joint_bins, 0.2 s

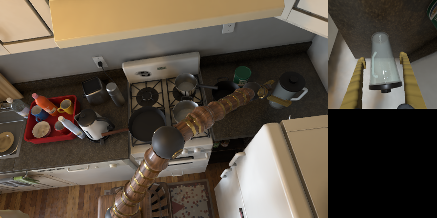R joints 58 34 81 -34 19 42, 600 -1038 154, 24 -73 -64, 95 31 0, 140. Camera -27 -409 1356, 46 5 -89, -9 -99 -11

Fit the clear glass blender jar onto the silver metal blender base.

129 137 117 134 129 121 255
